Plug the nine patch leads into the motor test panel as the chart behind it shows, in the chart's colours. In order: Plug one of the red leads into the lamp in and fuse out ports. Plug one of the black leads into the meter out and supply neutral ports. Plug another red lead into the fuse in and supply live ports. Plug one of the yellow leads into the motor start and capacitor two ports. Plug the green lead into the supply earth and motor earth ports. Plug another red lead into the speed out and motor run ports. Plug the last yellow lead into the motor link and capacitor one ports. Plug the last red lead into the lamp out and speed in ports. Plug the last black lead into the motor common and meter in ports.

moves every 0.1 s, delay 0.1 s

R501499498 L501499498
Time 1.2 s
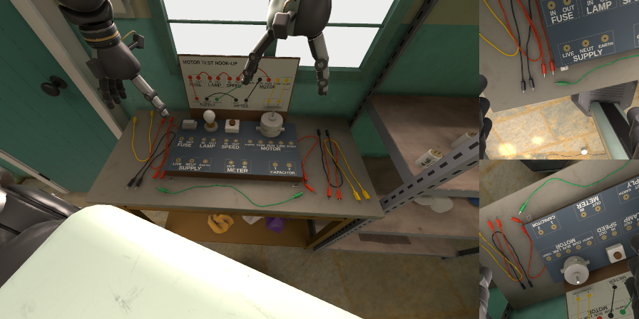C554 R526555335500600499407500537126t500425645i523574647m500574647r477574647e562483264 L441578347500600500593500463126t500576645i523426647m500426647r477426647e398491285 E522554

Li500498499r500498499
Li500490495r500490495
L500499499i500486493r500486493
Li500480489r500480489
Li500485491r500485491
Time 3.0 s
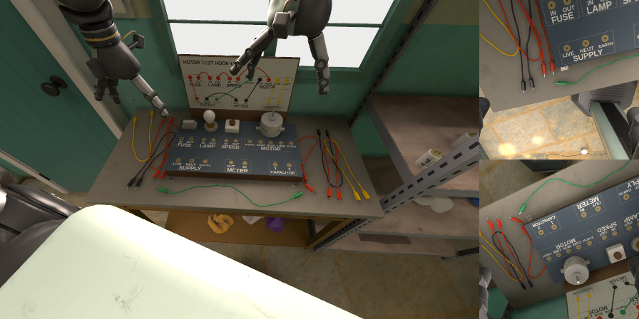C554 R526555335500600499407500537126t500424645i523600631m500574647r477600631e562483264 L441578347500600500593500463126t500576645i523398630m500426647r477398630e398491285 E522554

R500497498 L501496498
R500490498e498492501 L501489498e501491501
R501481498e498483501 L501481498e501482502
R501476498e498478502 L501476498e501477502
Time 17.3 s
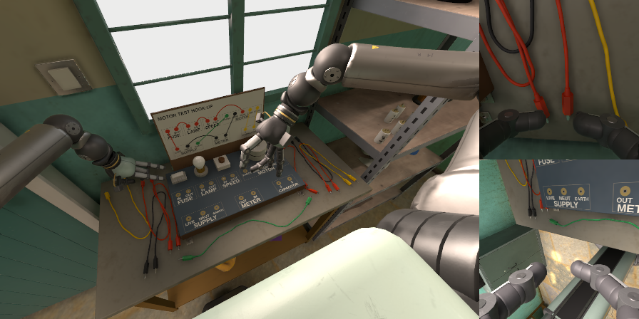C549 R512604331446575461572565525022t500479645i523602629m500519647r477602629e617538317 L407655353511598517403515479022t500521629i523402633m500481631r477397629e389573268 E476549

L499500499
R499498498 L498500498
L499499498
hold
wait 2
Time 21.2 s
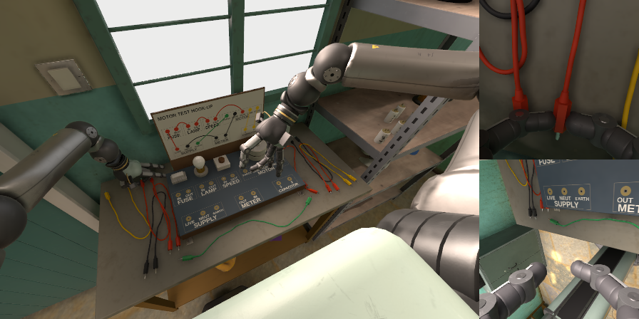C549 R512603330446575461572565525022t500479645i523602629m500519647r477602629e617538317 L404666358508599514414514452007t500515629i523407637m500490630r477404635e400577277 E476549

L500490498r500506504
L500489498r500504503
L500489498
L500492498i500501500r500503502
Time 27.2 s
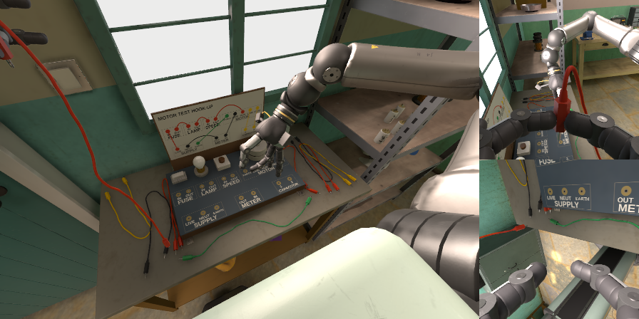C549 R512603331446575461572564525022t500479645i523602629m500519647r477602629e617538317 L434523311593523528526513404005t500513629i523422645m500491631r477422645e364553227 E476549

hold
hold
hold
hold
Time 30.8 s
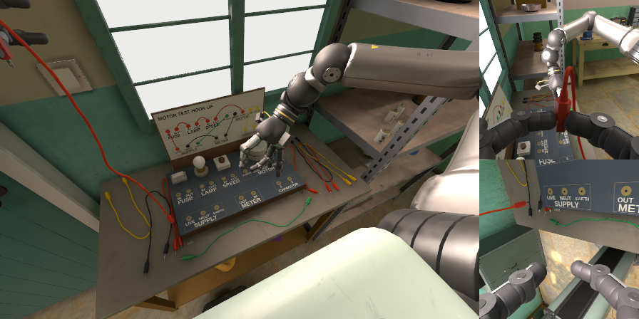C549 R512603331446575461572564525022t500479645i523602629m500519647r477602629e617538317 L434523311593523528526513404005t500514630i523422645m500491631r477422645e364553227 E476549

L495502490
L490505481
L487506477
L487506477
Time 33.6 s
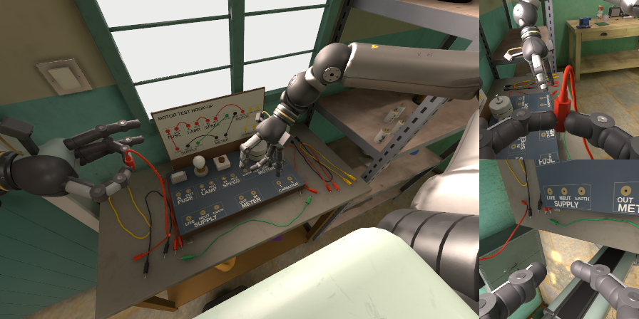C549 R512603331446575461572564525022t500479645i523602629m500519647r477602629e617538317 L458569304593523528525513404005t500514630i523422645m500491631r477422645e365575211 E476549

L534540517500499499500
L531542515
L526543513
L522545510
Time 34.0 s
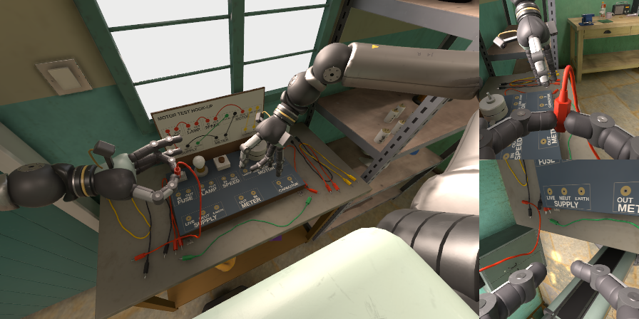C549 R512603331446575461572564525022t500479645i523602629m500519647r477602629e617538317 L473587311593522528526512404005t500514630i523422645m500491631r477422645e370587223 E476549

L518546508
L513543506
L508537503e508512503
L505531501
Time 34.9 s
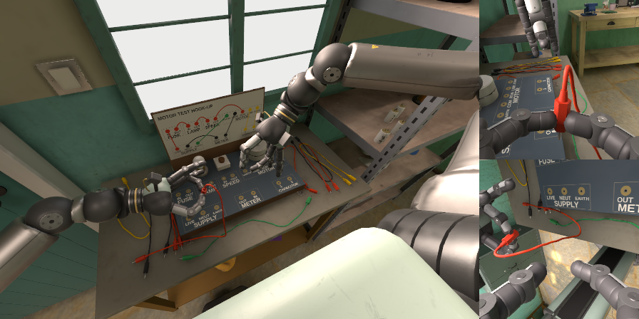C549 R512603331446575461572565525022t500479645i523602629m500519647r477602629e617538317 L481613315593522528526512404005t500514630i523422645m500491631r477422645e377600227 E476549

hold
L499499499
L498499499
hold
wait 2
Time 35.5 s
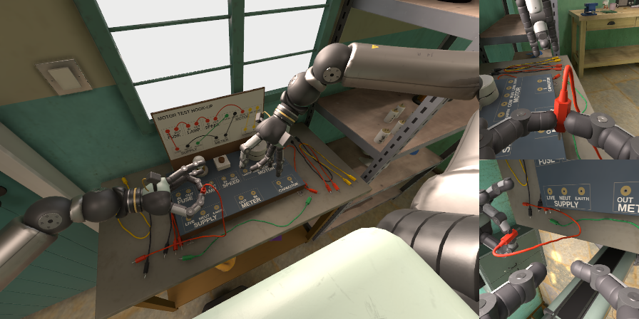C549 R512603331446575461572564525022t500479645i523602629m500519647r477602629e617538317 L480613315593523528526512404005t500514630i523422645m500491631r477422645e377599227 E476549

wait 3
R491499493497503497500 L497504494
R482498488494506495500 L494508490499501501500
R474498483493507494500 L492508489494504502500
R469498480493507494500 L493507492487507504500
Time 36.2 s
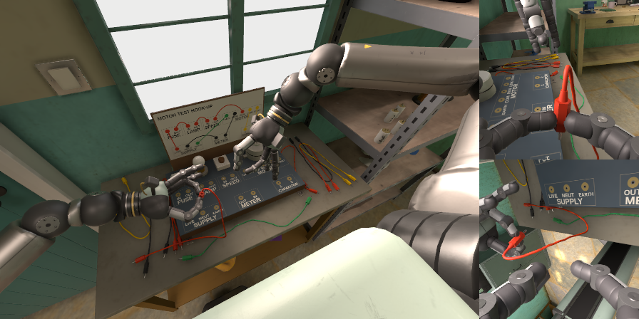C549 R506603328448575460577562517022t500479645i523602629m500519647r477602629e614537320 L479615313593524527525511404005t500514630i523422645m500491631r477422645e376599225 E476549

R465499478493507494500e473490518 L495506494484508505500
R465501477493507494500e470490518 L496505495484509506500
R468502478494507494500 L496505494483509507500
R472504480494508494500 L496503494483508507500
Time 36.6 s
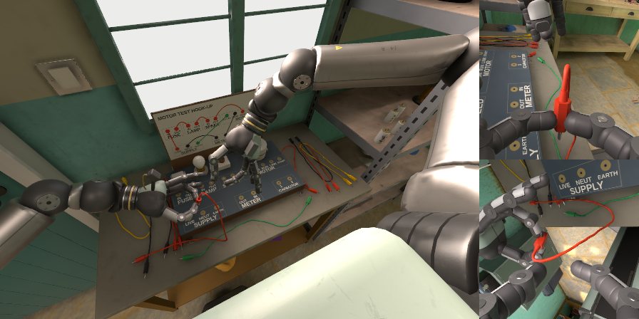C549 R492603318451576457583555502022t500479645i523602629m500519647r477602629e603532327 L477618310593535508513489401005t500514630i523422645m500491631r477422645e376595233 E476549

R479506484493508494500 L497503495484507508500
R485507487493507494500 L498503496485507508500
R492504493496504497500 L500501498491504505500
L501500499497502502500
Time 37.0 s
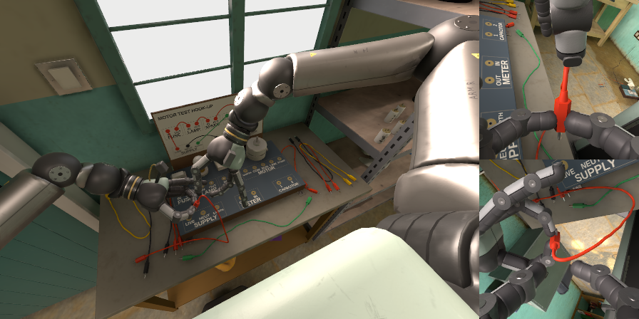C549 R483606312453576455588547488022t500479645i523602629m500519647r477602629e592532332 L475620308589545489505467406005t500514630i523422645m500491631r477422645e379589247 E476549

hold
L500499498500500501500
hold
hold
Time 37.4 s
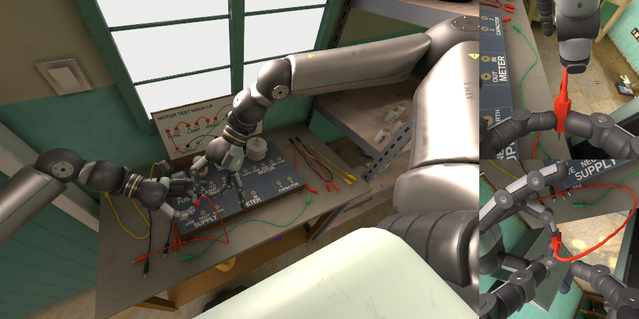C549 R483606312453576455587547488022t500479645i523602629m500519647r477602629e592533333 L475620308588546488505467406005t500514630i523422645m500491631r477422645e379588248 E476549

hold
hold
L501499499
R501500499 L502499499
hold
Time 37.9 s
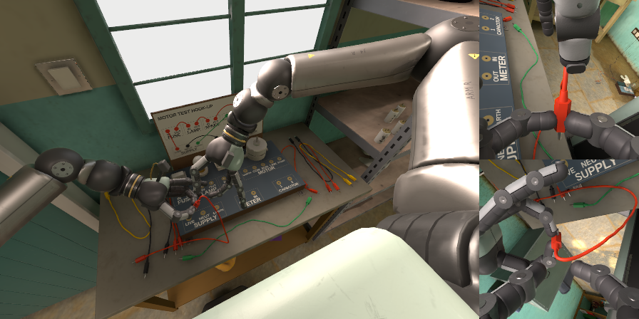C549 R483606312453576455587547488022t500479645i523602629m500519647r477602629e592533333 L475620308588546489505467406005t500514630i523422645m500491631r477422645e379588248 E476549

hold
hold
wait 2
R496505496498499499500
R493511493496498499500
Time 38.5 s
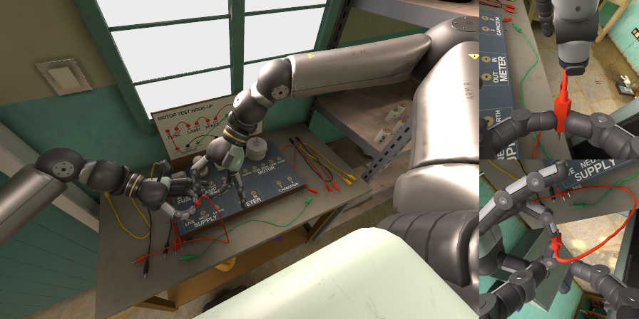C549 R483606312453576455587547488022t500479645i523602629m500519647r477602629e593533333 L476620308588546489505467406005t500514630i523422645m500491631r477422645e380588248 E476549

R491516494497498499500
R490517496
R492514496
R494510495
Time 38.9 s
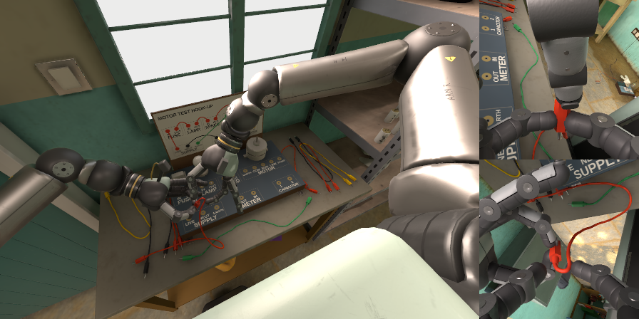C549 R479613310455575451588545488022t500479645i523602629m500519647r477602629e586536336 L476620308588546489505467406005t500514630i523422645m500491631r477422645e380588248 E476549

R497505497
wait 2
Rt500503500m500498500
Rt500506500m500494500
hold
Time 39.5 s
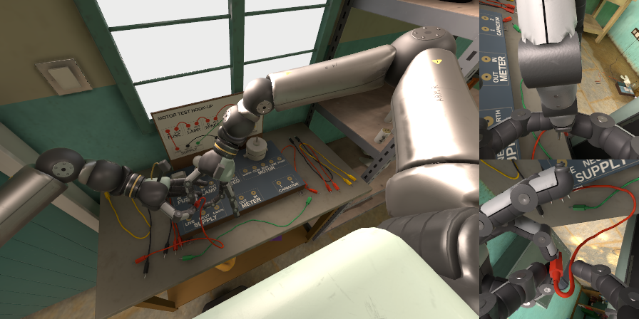C549 R478616309455575451588545488021t500480645i523602629m500519647r477602629e585537337 L476620308588546489505467406005t500514630i523422645m500491631r477422645e380588248 E476549

Rt500506500m500494500
Rt500501500m500494500
Rm500494499
Rt500500499m500493499
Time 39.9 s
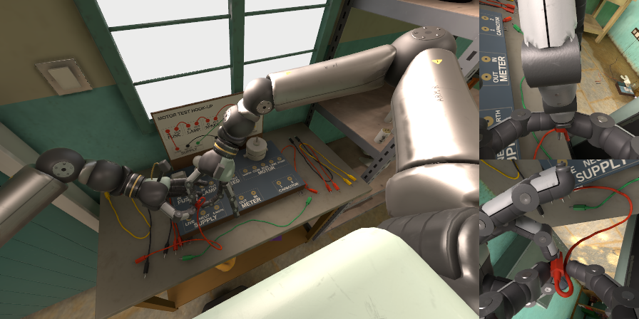C549 R478615309455575451588545488012t500484646i523602629m500514647r477602629e585537337 L476620308588546489505467406005t500514630i523422645m500491631r477422645e380588248 E476549

Rm500493499
Rt500503499m500498499
Rt500513495i500497503m500483491r500497503
Rt500524489i500495504m500469480r500495504
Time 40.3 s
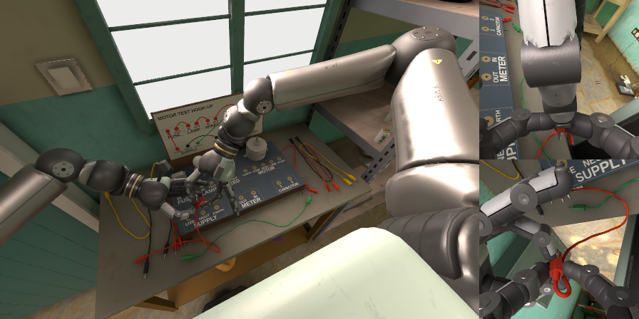C549 R478616309455575451588545488009t500483645i523602629m500510647r477602629e585537337 L476620308588546489505467406005t500514630i523422645m500491631r477422645e380588248 E476549

Rt500530483i500494505m500460471r500494505 Lt500482487m500526479
Rt500529484i500494505m500461472r500494505
Ri500494505r500494505
Ri500493505r500493505
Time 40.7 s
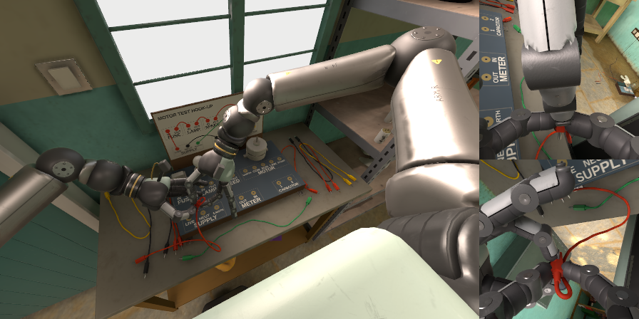C549 R478616309455575451588545488005t500486644i523597634m500509646r477597634e585537337 L476620308588546489505467406005t500513630i523422645m500491631r477422645e380588248 E476549

Ri500493504r500493504
Ri500493504r500493504
Ri500493504r500493504
Ri500493504r500493504 Lt500483488i500499499m500525480r500498499
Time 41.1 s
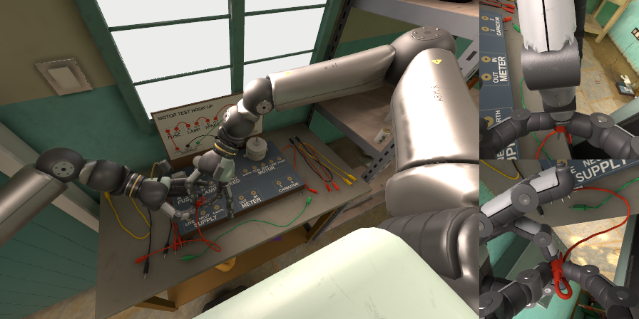C549 R478616309455575451588545488005t500486644i523588639m500509646r477588639e584537337 L476620308588546489505467406005t500513630i523422645m500491631r477422645e380588248 E476549

Ri500493504r500493504 Lt500491493i500490495m500515489r500490495
Ri500493503r500493503 Lt500502499i500480488m500499497r500483490
Lt500507500i500482488m500491499r500484490
Lt500508501i500485489m500489500r500489492
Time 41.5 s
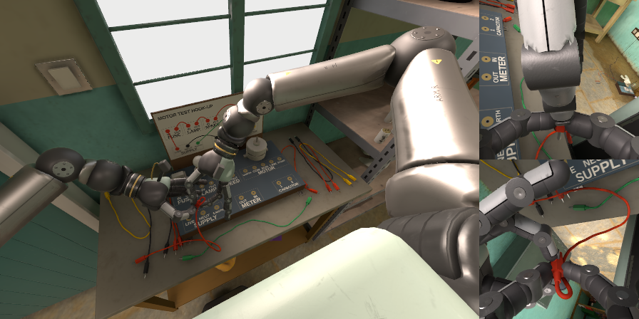C549 R478616309455575451588545488005t500486644i523580644m500509646r477580644e584537337 L476620308588546489505467406006t500514629i523413641m500490631r477413641e380588248 E476549

Lt500507500i500491493r500491493
Lt500503500m500496501r500493494
hold
Lm500501500r500498498
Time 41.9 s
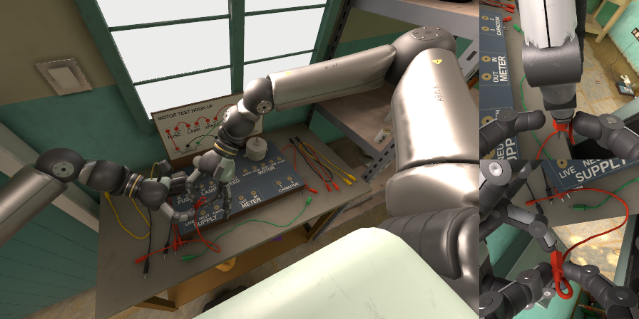C549 R478616309455575451588545488005t500486644i523577645m500509646r477577645e585537337 L476620308588546489505467406023t500521629i523398630m500480631r477399631e380588248 E476549

Lr500497497
hold
hold
R504493503 L491502498
R507488506 L480505497501500501500
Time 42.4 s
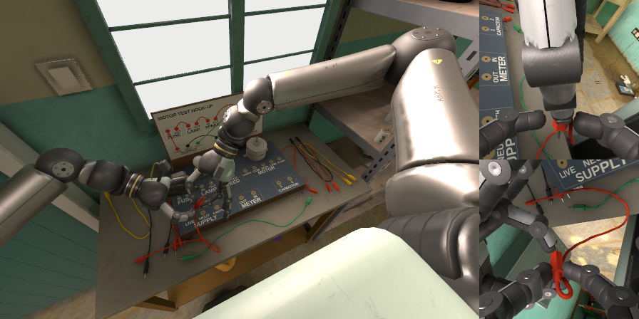C549 R478615309455575451588545488005t500486644i523577645m500509646r477577645e585537337 L475620308588546488505467406022t500521629i523398629m500481631r477400631e380588248 E476549

R508486507e508492496 L473507497501499507500
R507487506e506492496 L470508497502499515500
R505492504e503495498 L466510498502499519500e488469500
L463512501502499519500e488463500
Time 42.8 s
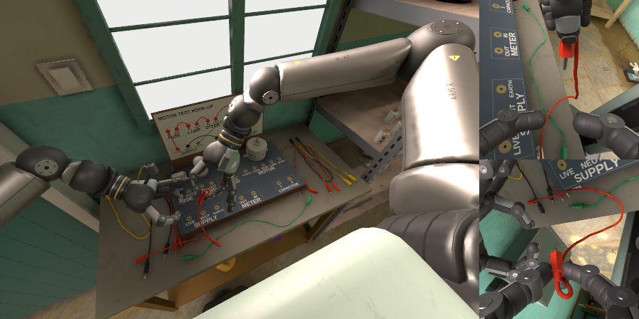C549 R481610313455575451588545488005t500486644i523577645m500509646r477577645e589534335 L461625307579561491512470405022t500521629i523398629m500481631r477400631e375580245 E476549

L460513504503498519500e490463502
L461515503503498519500e492465502
L462517497502498519500e494474498
L464517489502498519500e494480494
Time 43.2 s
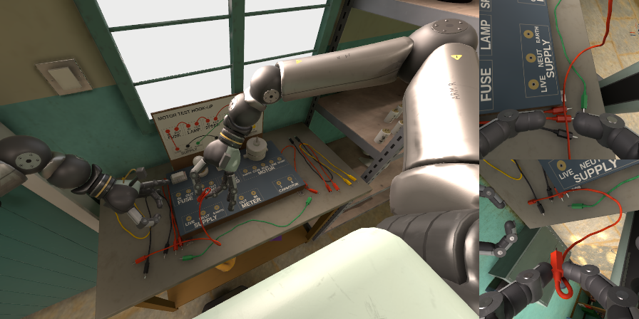C549 R482610313455575451588545488005t500486644i523577645m500509646r477577645e589534335 L444632308559580495522479405022t500521629i523398629m500481631r477400631e371566244 E476549

L470517479503499519500e492481488
L475517470503499519500
L481517465503498519500
L485519463503498519500e495491487
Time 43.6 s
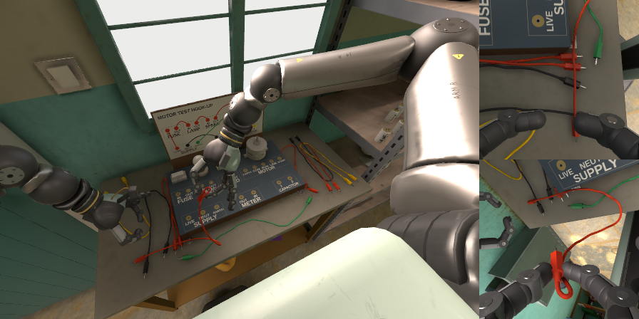C549 R482609313455575451588545488005t500486644i523577645m500509646r477577645e589534335 L432639297535594500529490405022t500521629i523398629m500481631r477400631e367560236 E476549

L489523467502498519500e499492498
L492526474502498519500e503499509
L497527483502498519500e507500523
L499526489502498518500e512497534
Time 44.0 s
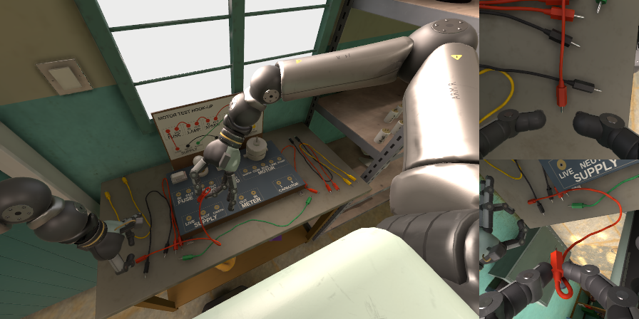C549 R482610313455575451588545488005t500486644i523577645m500509646r477577645e589534335 L427650287511599504532500405022t500521629i523398629m500481631r477400631e367559236 E476549

L500524493502499511500e512497527
L500520496501500504500e504501511
L499511497
hold
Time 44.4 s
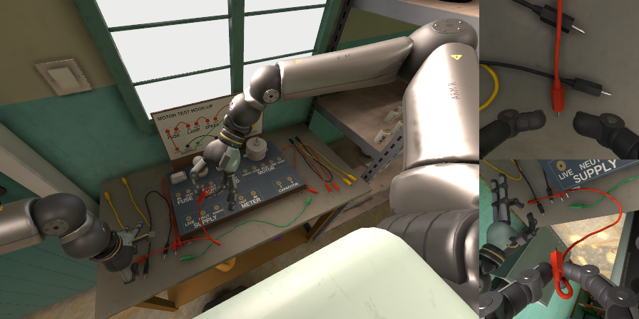C549 R481610313455575451588545488005t500486644i523577645m500509646r477577645e588534335 L426659285498600506533507406022t500521629i523398629m500481631r477400631e370559245 E476549

L500500499
hold
hold
hold
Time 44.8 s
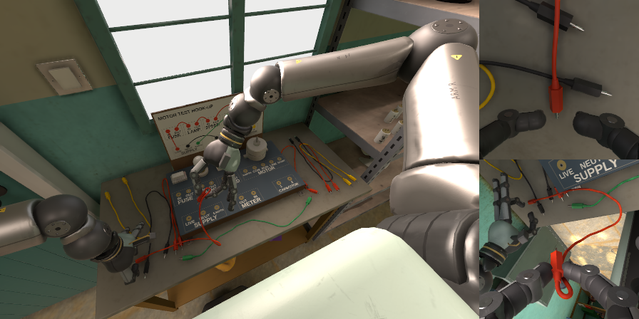C549 R482610313455575451588545488005t500486644i523577645m500509646r477577645e589534335 L426660285498600506533507406022t500521629i523398629m500481631r477400631e371559246 E476549

R500499499 L499504503500504500500
L498510506500508500500
L498513504500506500500
L500512501
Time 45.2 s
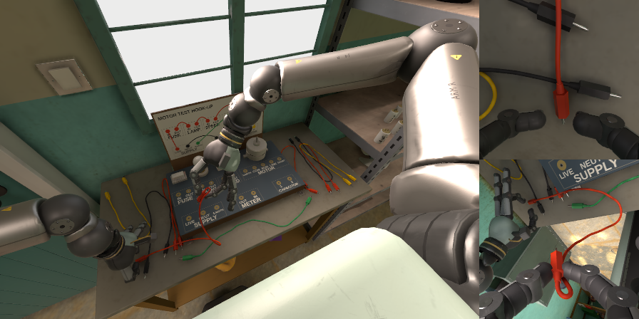C549 R481610313455575451588545488005t500486644i523577645m500509646r477577645e588534335 L426663287498600506526506404022t500521629i523398629m500481631r477400631e371561246 E476549

L500509499
L501506499
hold
L500501499
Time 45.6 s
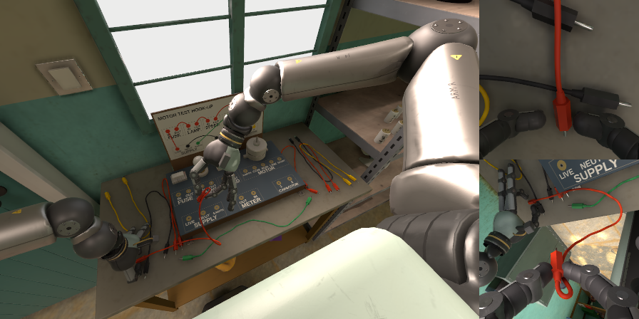C549 R481610313455575451588545488005t500486644i523577645m500509646r477577645e588534335 L426667287498600506526506404022t500521629i523398629m500481631r477400631e371563246 E476549

hold
Lt500496500m500504500r500498498
Lt500495500m500505500
Lm500505500
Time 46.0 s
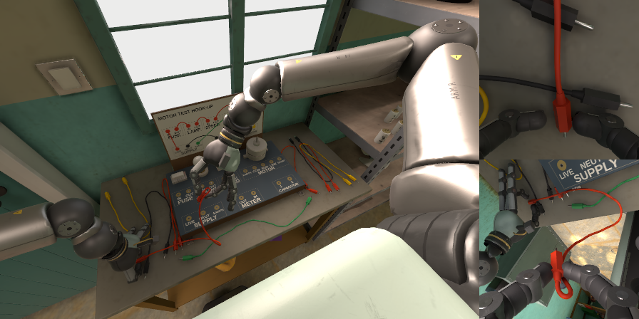C549 R481610313455575451588545488005t500486644i523577645m500509646r477577645e588534335 L426667287498600506526506404019t500520629i523398629m500483631r477400632e371564246 E476549

Lt500496500m500505500r500497497
Lt500496500m500505500
Lm500505500
Lt500500499m500501499
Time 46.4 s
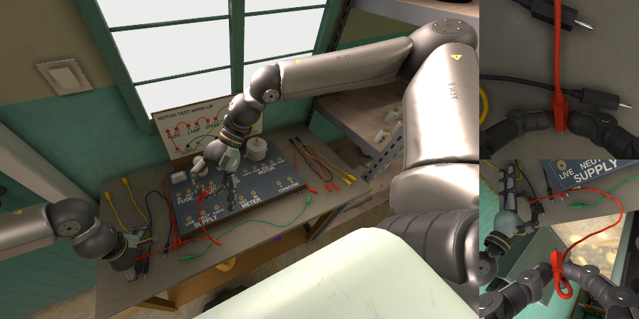C549 R481610313455575451588545488005t500486644i523577645m500509646r477577645e588534335 L426667287498600506526507404010t500515630i523398629m500488631r477401632e371564246 E476549

Lt500499498i500503502m500504497r500498499
Lt500498497i500506505m500506496r500503502
Li500506505r500506505
L501497499t500496498i500506505r500506505
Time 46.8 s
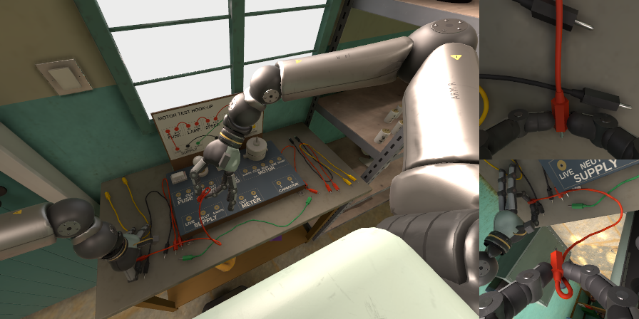C549 R481610313455575451588545488005t500486644i523577645m500509646r477577645e588534335 L426667287498600506526507404009t500516629i523401632m500489630r477402633e371563246 E476549

L501495499i500506505r500506505
L500492499i500507505m500504499r500505504
L500491499i500506504m500504498r500502502
L501490500t500497499i500503502m500505498
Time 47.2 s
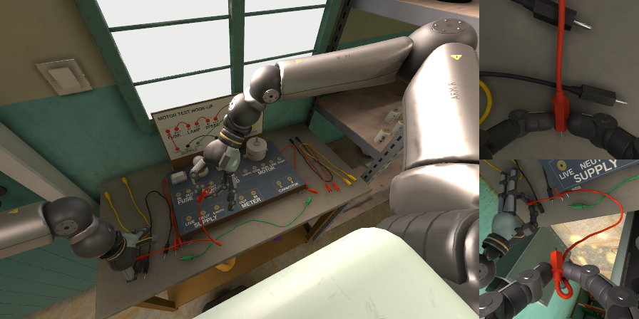C549 R481610313455575451588545488005t500486644i523577645m500509646r477577645e588534335 L426664287498600506526507404009t500515629i523410639m500489630r477409639e371562246 E476549

L501489499i500502501r500499499
L500490499
L500495499r500501500
Lt500496498i500502501r500502501
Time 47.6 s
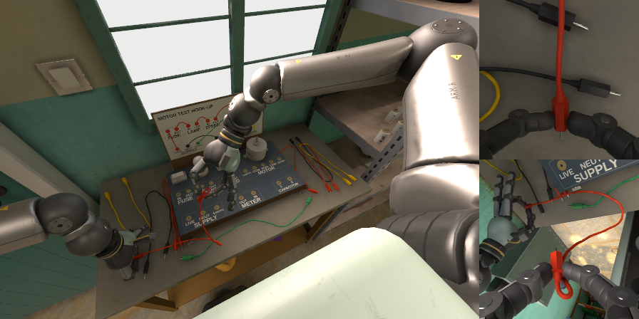C549 R481610313455575451588545488005t500486644i523577645m500509646r477577645e588534335 L426661287498600506526507404008t500515629i523412640m500489630r477409638e371560245 E476549

Li500502501r500503502
Li500502501r500504502
hold
R500499501501500499500 L501497499i500499499r500501500
R497500509503501494500 L501488500i500495497m500506497r500496498
